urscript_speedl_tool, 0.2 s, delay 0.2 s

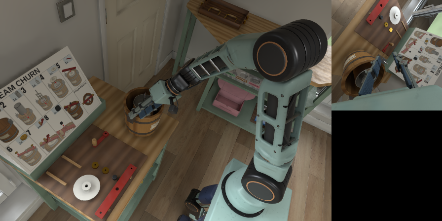R 6 710 524, -57 82 -8, -71 -54 -46, 43. Base. Camera 1749, 12 78 61, 99 -16 0

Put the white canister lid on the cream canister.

speedl(in_tool([0.110, 0.101, 0.189, 0.17, 0.53, 0.91]), a=5)
rq_move(167)
set_base([0.000, 0.000, 0.00])
